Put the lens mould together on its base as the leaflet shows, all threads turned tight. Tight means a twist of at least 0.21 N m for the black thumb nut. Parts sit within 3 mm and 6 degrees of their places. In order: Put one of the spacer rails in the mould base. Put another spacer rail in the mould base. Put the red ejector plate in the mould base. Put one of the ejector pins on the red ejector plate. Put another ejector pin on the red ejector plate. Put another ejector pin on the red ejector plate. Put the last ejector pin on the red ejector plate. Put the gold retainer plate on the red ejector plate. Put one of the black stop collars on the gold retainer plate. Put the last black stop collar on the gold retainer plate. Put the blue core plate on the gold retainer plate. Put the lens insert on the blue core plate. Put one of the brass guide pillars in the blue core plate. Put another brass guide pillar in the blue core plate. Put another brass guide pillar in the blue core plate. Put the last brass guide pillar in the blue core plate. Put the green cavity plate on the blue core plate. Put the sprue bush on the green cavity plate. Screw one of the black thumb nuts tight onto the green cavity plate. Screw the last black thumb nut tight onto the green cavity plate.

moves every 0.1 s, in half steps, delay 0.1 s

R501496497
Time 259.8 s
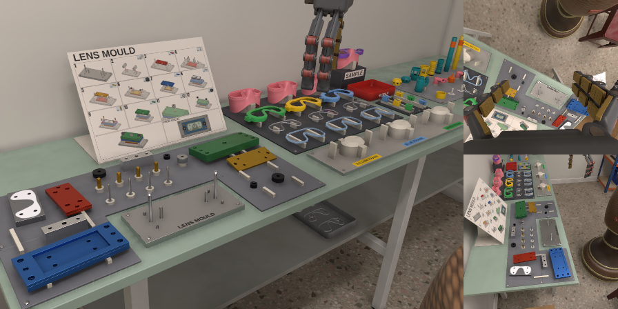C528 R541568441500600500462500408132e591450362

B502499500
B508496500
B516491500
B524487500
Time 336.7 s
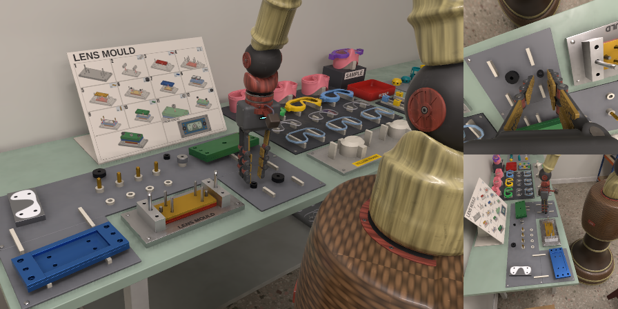C528 R517641486499600500407499463030e540479443

R503520496
R501504497502500499500
R501496497
R501496497500500500476
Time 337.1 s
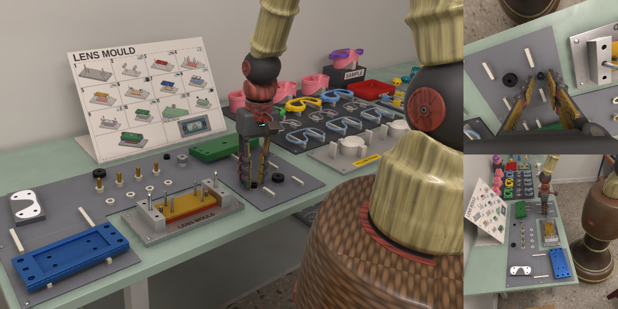C528 R517645486500600500407500463030e539482445

hold
hold
hold
hold
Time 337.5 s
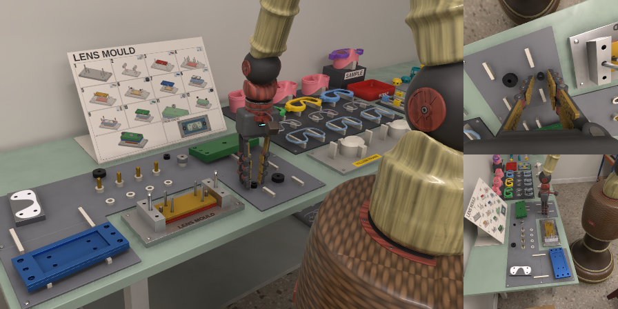C528 R517645486500600500407500463030e539482445

hold
hold
hold
hold
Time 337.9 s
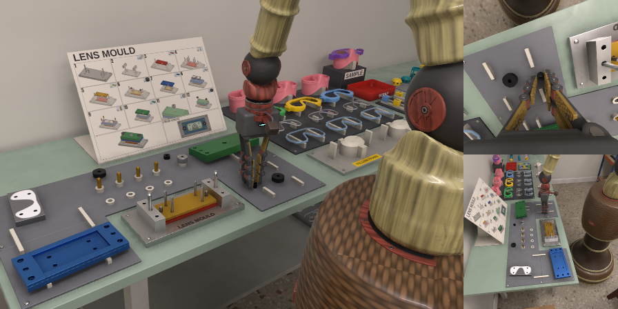C528 R517645486500600500407500463016e539482445

hold
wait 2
R501496497500500500514
hold
hold
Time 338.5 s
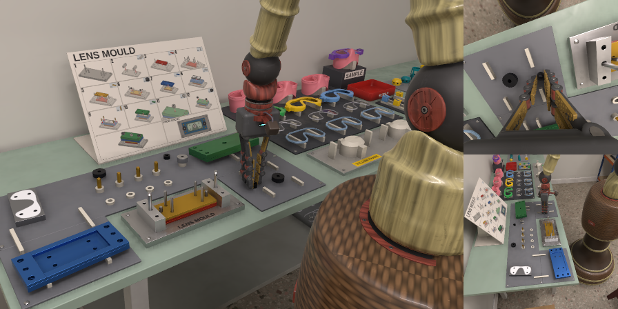C528 R517645486500600500407500463016e539482445

hold
hold
hold
hold
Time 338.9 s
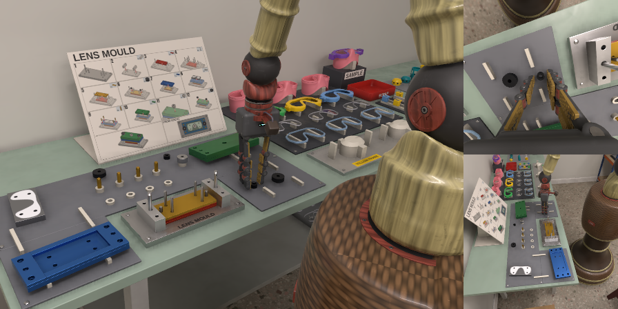C528 R517645486500600500407500463030e539482445

hold
R501486497
R501468497
R502464499
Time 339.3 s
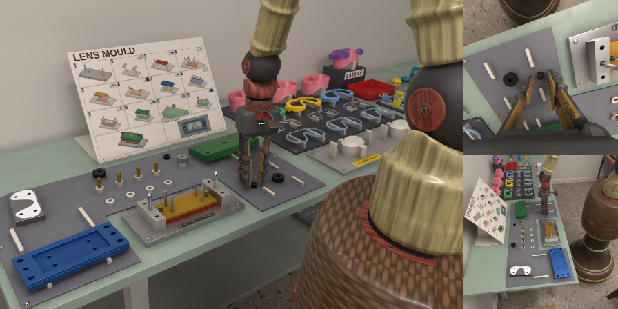C528 R517644486500600500407500463030e539482445

R503478496
hold
R500498500
hold
